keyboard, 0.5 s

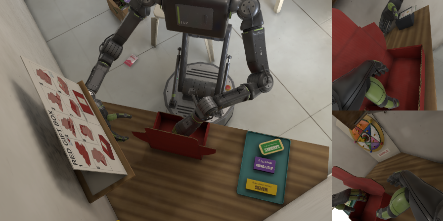R -297 1321 512, 96 27 -9, -14 19 -97, 80, tips 15 -1 124, 21 95 125, 4 94 126, -12 95 121, -28 96 107. L -46 1372 501, 0 100 0, 90 0 44, 80, tips 15 1 124, 21 -94 125, 4 -94 125, -13 -95 122, -27 -96 107. Base. Camera 2315, -9 91 40, 100 9 0

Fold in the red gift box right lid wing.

R> d1 L> a2 f72 w1 x1
